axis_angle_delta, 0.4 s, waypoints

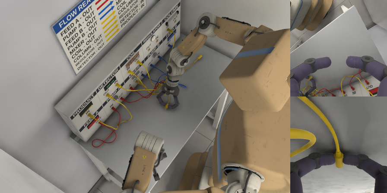R 399 -188 1, 6 45 -89, -99 12 0, 8, tips 0 -12 128, 0 12 130. L 334 180 231, 9 -11 -99, 77 64 0, 22, tips 0 20 130, 0 -19 131. Base. Camera 134 492 1390, 25 -44 -86, -93 -35 -9

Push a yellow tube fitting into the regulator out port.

right position: -0.7 -1.8 5.8; rotation: -0.01 0.00 -1.00 14.6; gripper: 0.0; thumb: 0.0 0.7 -0.3; index: 0.0 -1.3 -0.8
left position: 0.0 0.0 0.0; gripper: 2.2; thumb: 0.0 0.1 0.0; index: 0.0 0.0 0.0
base: 0.0 0.0 0.0
